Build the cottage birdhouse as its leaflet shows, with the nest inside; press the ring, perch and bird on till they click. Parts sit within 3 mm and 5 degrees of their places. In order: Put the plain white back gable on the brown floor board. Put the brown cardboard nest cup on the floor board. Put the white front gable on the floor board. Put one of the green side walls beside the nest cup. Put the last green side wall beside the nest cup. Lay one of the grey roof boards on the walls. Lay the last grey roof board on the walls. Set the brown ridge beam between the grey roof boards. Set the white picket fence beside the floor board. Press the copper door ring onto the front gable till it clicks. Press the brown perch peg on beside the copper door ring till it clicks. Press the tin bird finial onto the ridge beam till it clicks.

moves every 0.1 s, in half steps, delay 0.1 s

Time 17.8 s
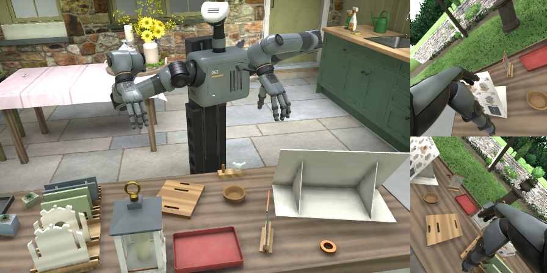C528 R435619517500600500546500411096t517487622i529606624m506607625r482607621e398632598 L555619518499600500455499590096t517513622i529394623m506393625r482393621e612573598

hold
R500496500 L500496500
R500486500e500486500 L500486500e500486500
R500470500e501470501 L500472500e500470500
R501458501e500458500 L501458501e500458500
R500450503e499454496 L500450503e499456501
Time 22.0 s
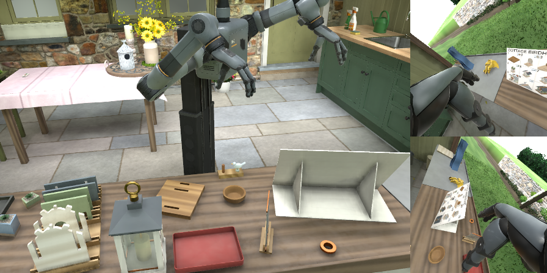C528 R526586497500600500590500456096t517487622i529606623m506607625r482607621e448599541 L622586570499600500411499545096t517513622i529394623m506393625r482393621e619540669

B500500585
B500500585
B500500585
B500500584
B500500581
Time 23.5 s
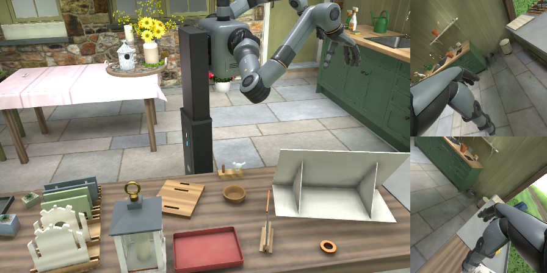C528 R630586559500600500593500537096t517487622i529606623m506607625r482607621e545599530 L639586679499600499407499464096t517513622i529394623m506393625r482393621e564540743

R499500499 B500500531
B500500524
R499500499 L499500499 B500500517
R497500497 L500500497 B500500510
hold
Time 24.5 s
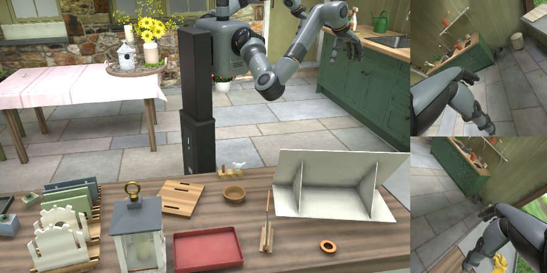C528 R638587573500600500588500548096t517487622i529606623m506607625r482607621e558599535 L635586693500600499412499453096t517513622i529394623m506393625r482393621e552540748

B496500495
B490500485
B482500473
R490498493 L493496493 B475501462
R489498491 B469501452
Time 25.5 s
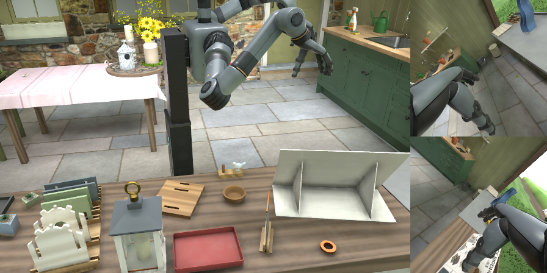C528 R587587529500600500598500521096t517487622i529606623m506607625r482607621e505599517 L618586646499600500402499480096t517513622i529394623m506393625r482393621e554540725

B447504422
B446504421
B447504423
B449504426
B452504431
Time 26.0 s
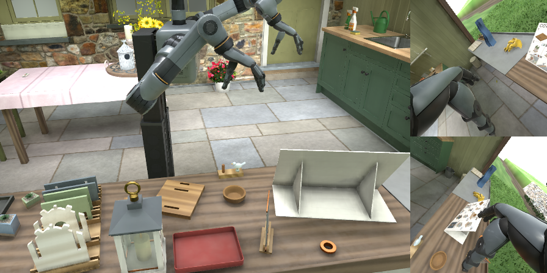C528 R521587501500600500600500491096t517487622i529606623m506607625r482607621e440599514 L585586603499600500401499510096t517513622i529394623m506393625r482393621e549540698

B456503437
B461503445
R507500502 B466502452
B472502461
L508502503 B479501471
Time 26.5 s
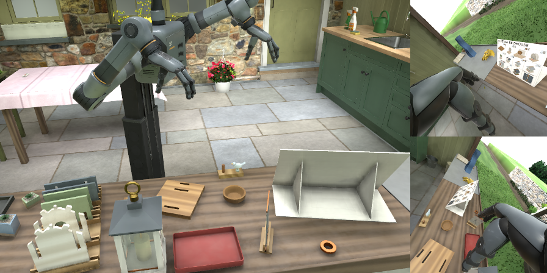C528 R469587494501600500595500469096t517487622i529606623m506607625r482607621e390599526 L554585580500600500405500532096t517513622i529394623m506393625r482393621e539540679

R507500502 B486501481
R510500502 B493501491
L507502502 B498501493
B501501489
B501501486
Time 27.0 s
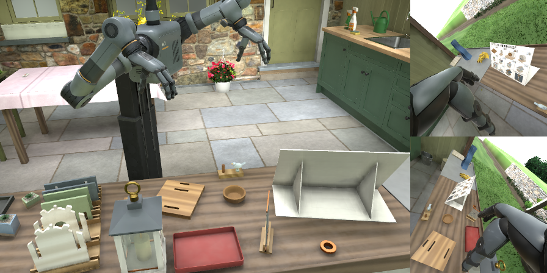C528 R458586495500600500593500464096t517487622i529606623m506607625r482607621e377599531 L546586576499600500407499537096t517513622i529394623m506393625r482393621e535540675

L499500499
hold
hold
R503498503
hold
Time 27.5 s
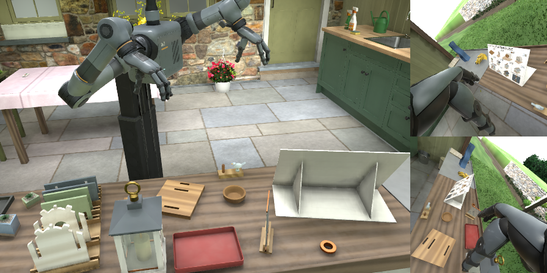C528 R454587494500600500593500462096t517487622i529606623m506607625r482607621e374599532 L545586573499600500408499539096t517513622i529394623m506393625r482393621e536540672

hold
hold
hold
hold
hold
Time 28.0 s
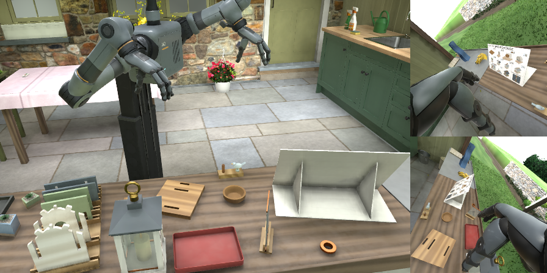C528 R455587494500600500593500462096t517487622i529606623m506607625r482607621e374599532 L545586573499600500408499539096t517513622i529394623m506393625r482393621e536540672

B500500500
Rr500497501
Rr502477499
Rr505443481
Rr504441456
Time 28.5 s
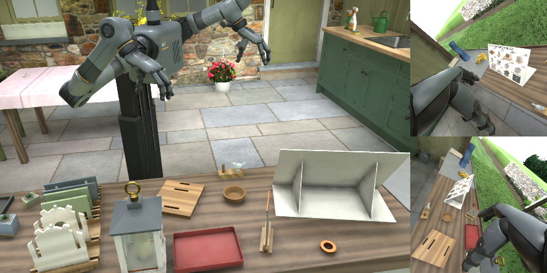C528 R455586494500600500593500462096t517487622i529606623m506607625r484590622e374599532 L545586573499600500408499539096t517513622i529394623m506393625r482393621e536540672

Rr502463451
hold
hold
Rr500500495
R495504494500502500500t500504501i500497501m500496500
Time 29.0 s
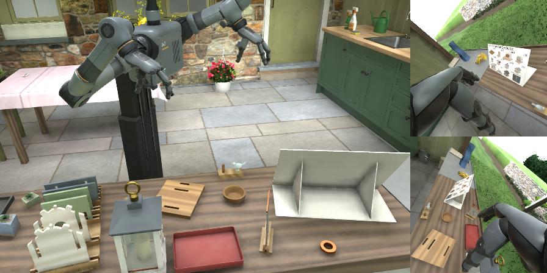C528 R455586494500600500593500462096t517487622i529606623m506607625r487540570e374599532 L545586573499600500408499539096t517513622i529394623m506393625r482393621e536540672

R480516478500508500500t500509502i499491501m500491500
R463530460500514500500t500510501i499489501m500488500r500500499
R447542443500520500500t500512501i499488500m500488500
R435552429500524500500t500512500i499489500m500488500
R430558423500526500500t500511500i499489500m500488500
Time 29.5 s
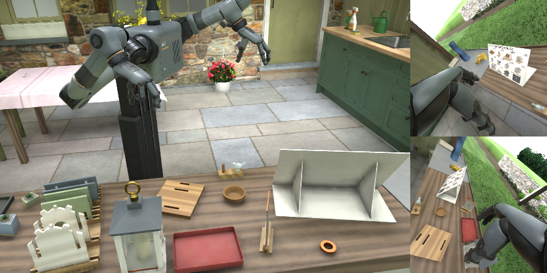C528 R446594484500600500587500451075t517501624i528592625m506593625r487540567e372603536 L545586574499600500408499539096t517513622i529394623m506393625r482393621e536540672

R428558422499526501500t500511500i499489500m500488500
R428558422499526501500t500512500i499489500m500488500
R428558422499528501500t500511500i499489500m500489500e491506517
R428558422499528501500t500509500i500495500m500495500
R428558422499528501500t500502500i500496500m500497500
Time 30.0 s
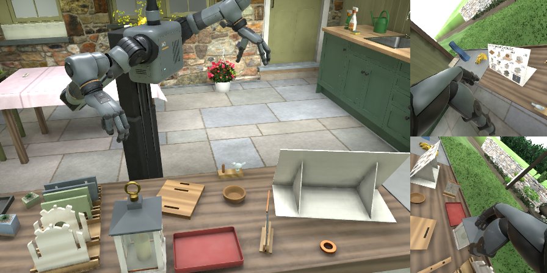C528 R427610462500600501572500431040t517518624i526574625m506574625r487540567e369607543 L545586573499600500408499539096t517513622i529394623m506393625r482393621e536540672

R430558421499528501500t500502500
R428558419499528501500t500502499i500497499m500497499r500500499
R430556421497526500500t500501500i500500499m500499500
R430556421497526500500t500501500i500501500
R430556421499528501500
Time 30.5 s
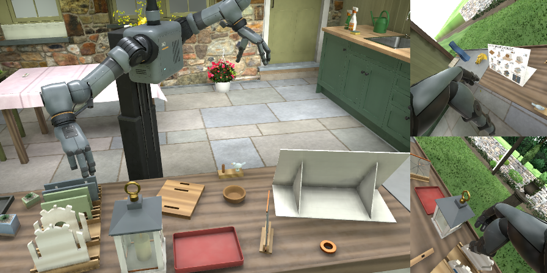C528 R407626440500600501552501415034t517521624i526571624m506572624r487540566e371607541 L545586573499600500408499539096t517513622i529394623m506393625r482393621e536540672

R431556422499528501500r500500501
R435552426496526501500
R443544435496522501500
R457532450499518501500
R472520466499512501500
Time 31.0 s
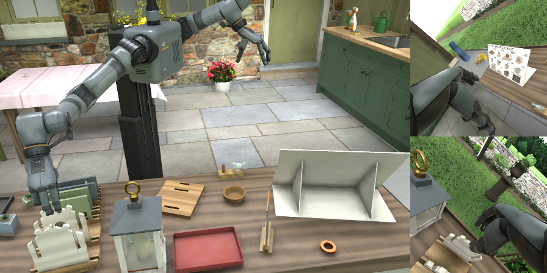C528 R390640421500600501531501405034t517522624i526572625m506572625r487540567e379605532 L545586573499600500408499539096t517513622i529394623m506393625r482393621e536540672

R486506485
R497498497
R500498500
hold
hold
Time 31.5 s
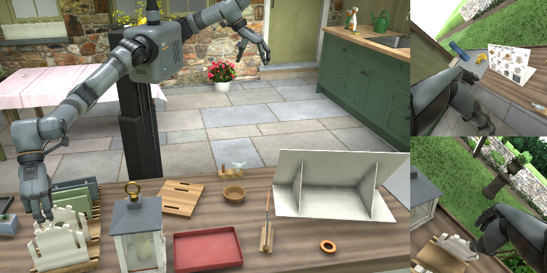C528 R387642417500600500528500404034t517522624i526572625m506572625r487540567e381603528 L545586574499600500408499539096t517513622i529394623m506393625r482393621e536540672

hold
hold
R494520503
R489542502500502500500
R490554504
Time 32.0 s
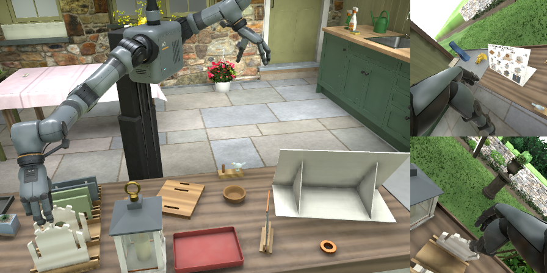C528 R386645418500600500528500404034t517522624i526572625m506572625r487540567e382603528 L545586574499600500408499539096t517513622i529394623m506393625r482393621e536540672

R496556501
R499556501
R500554500
R500544500
R500532500
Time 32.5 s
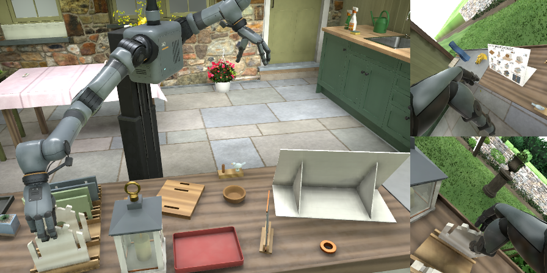C528 R385660418500600501527501404034t517522624i526572625m506572625r487540567e385608529 L545586573499600500408499539096t517513622i529394623m506393625r482393621e536540672

R500516500
hold
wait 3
Rt500505500i500495500m500495500
hold
Rt500505500i500495500m500495500
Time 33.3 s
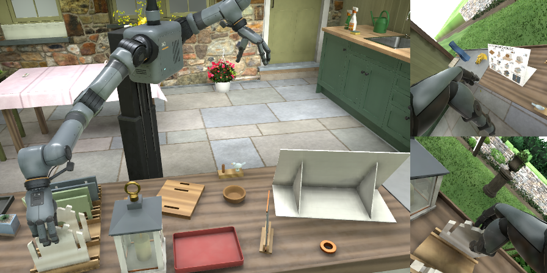C528 R385663418500600500527500404032t517523624i526571625m506571625r487540567e386609528 L545586573499600500408499539096t517513622i529394623m506393625r482393621e536540672

Rt500504500i500495500m500495500
Rt500504500i500495500m500495500
Rt500504500i500495500m500495500
Rt500504500i500495500m500495500
Rt500504500i500495500m500495500
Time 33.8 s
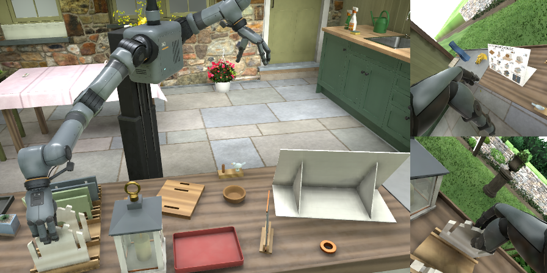C528 R385663418500600500527500404018t517529624i525564625m506563625r487540567e386609528 L545586573499600500408499539096t517513622i529394623m506393625r482393621e536540672

Rt500505500i499495500m500495500
Rt500505500i499495500m500495500
Rt499503500i499494500m500494500
Rt500502499i500498499m500499499
Rt501515495i500494497m500494496r500500498
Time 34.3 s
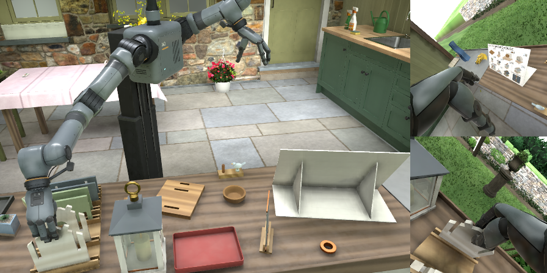C528 R385663418500600500527500404006t517534624i524556625m506556626r487540567e386609528 L545586573499600500408499539096t517513622i529394623m506393625r482393621e536540672

Rt503528489i499489495m500489494r500500497
Rt505534484i499484493m500485492r500500497
Rr500500497
R500490503i499483492m500484491r500500497
R501472501r500500497
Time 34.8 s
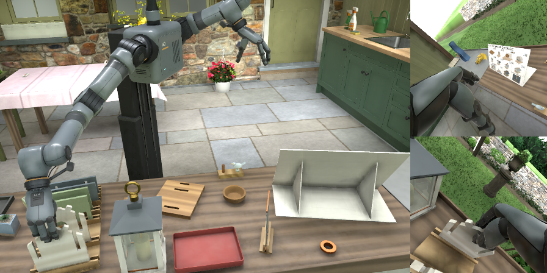C528 R385664418500600500527500404003t517537623i524556625m506556625r487540564e386609528 L545586573499600500408499539096t517513622i529394623m506393625r482393621e536540672

R500456500r500500497
R500444500
R501426504r500501497
R504404507501500501500e472470504
R505386509503502503500
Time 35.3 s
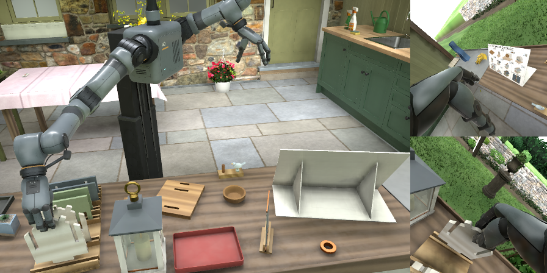C528 R386651418500600500527500404003t517537623i524556624m506556624r487540559e382606529 L545586573499600500408499539096t517513622i529394623m506393625r482393621e536540672

R509380510504502504500r500501499
R518378513507502507500
R529380514508504509500
R544386519511506512500r500501499
R563398527513508518500
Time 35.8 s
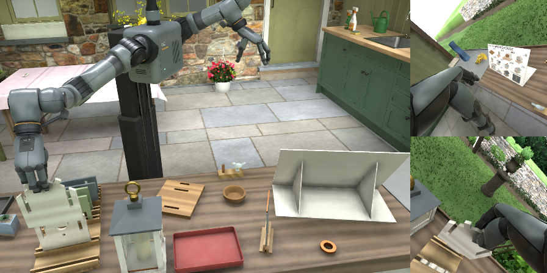C528 R389619421494600504525505403003t517537623i524556624m506556624r487542557e378595527 L545586573499600500408499539096t517513622i529394623m506393625r482393621e536540672

R581416535512510522500e511450479
R597440544509512524500e511460485
R607466551505512523500e513474485
R608488556502512520500e513482488
R606504560498512515500
